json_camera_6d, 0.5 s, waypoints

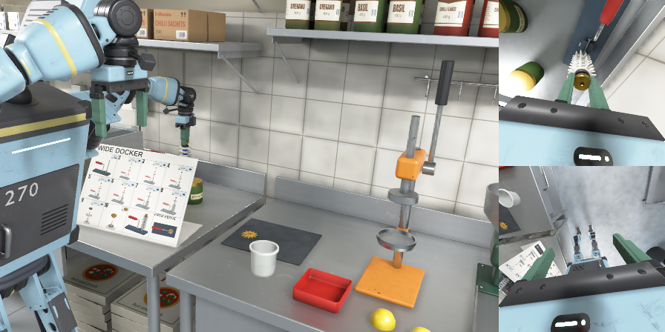R -258 -83 886, -4 95 30, -43 25 -87, 110. L -285 -108 1930, -5 95 30, 24 -28 93, 27. Base. Camera 684, 5 -95 -29
{"right": {"position": [-0.258, -0.083, 0.886], "rotation": [0.901, 0.167, -0.401, -0.433, 0.249, -0.867], "gripper": 0.110}, "left": {"position": [-0.285, -0.108, 1.930], "rotation": [-0.970, -0.122, 0.211, 0.237, -0.284, 0.929], "gripper": 0.027}, "base": [0.000, 0.000, 0.000]}

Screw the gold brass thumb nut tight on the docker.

{"right": {"position": [-0.257, -0.083, 0.886], "rotation": [0.900, 0.168, -0.402, -0.433, 0.247, -0.867], "gripper": 0.110}, "left": {"position": [-0.285, -0.108, 1.930], "rotation": [-0.277, -0.305, 0.911, 0.959, -0.037, 0.280], "gripper": 0.000}, "base": [0.000, 0.000, 0.000]}
